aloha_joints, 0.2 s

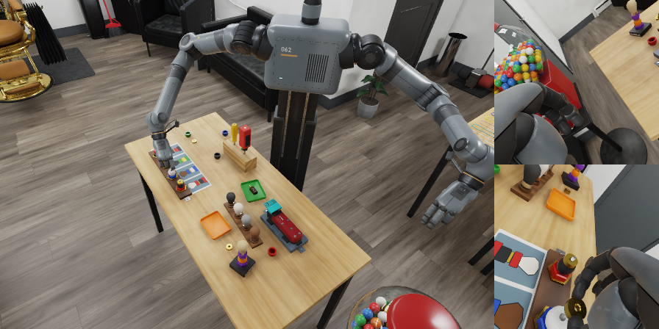R joints -38 66 2 93 111 -34 -70, 282 -529 82, -1 0 -100, 87 48 0, 9, tips 17 28 107, 25 62 109, 6 45 65, -13 42 58. L joints 1 62 6 95 86 -69 -40, 517 470 284, 0 0 -100, -77 64 0, 58, tips 17 -10 124, 27 -84 125, 6 -85 125, -13 -40 66. Torso joints 837. Base. Camera 1205 -7 1064, -71 -13 -69, -19 98 1
[0.011, 1.079, 0.104, 1.661, 1.493, -1.207, -0.705, 0.61, 0.017, -0.010, 0.124, 0.027, -0.084, 0.125, 0.006, -0.085, 0.125, -0.013, -0.040, 0.066, -0.671, 1.148, 0.030, 1.631, 1.939, -0.594, -1.226, 0.10, 0.017, 0.028, 0.107, 0.025, 0.062, 0.109, 0.006, 0.045, 0.065, -0.013, 0.042, 0.058, 0.837, 0.000, 0.000, 0.000]

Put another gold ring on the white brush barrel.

[0.011, 1.079, 0.104, 1.661, 1.494, -1.207, -0.705, 0.61, 0.017, -0.010, 0.124, 0.027, -0.084, 0.125, 0.006, -0.085, 0.125, -0.013, -0.040, 0.066, -0.667, 1.147, 0.026, 1.630, 1.937, -0.593, -1.226, 0.06, 0.018, 0.030, 0.106, 0.025, 0.059, 0.107, 0.006, 0.045, 0.065, -0.013, 0.041, 0.059, 0.837, 0.000, 0.000, 0.000]
